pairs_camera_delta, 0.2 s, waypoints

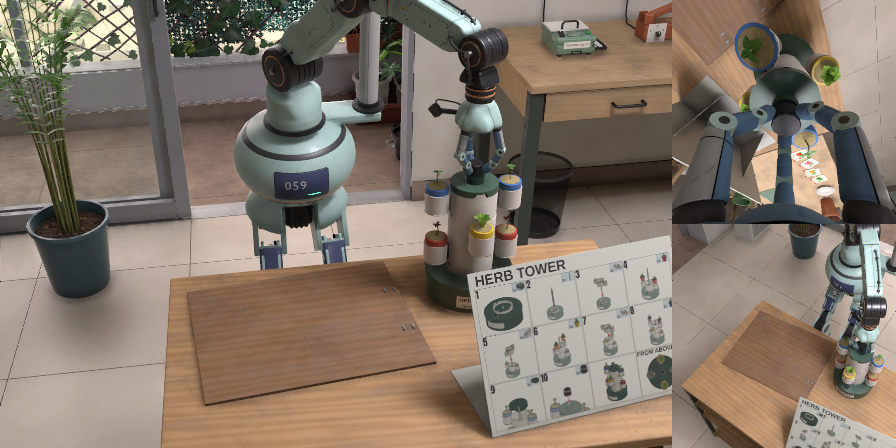R 290 -122 1768, 2 86 51, 75 -36 56, 26, tips 0 -20 146, 20 11 146, -18 11 146. Base. Camera 1142, -2 -85 -52

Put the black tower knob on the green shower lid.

position x=-1 y=+1 z=+1 rotation rx=+1.4 ry=+42.1 rz=+25.3 grip=-14 thumb thumb_x=+0 thumb_y=+15 thumb_z=-7 index index_x=-20 index_y=-11 index_z=-11 middle middle_x=+20 middle_y=-11 middle_z=-11 | base forward=+0 left=+0 turn_left=+0.0
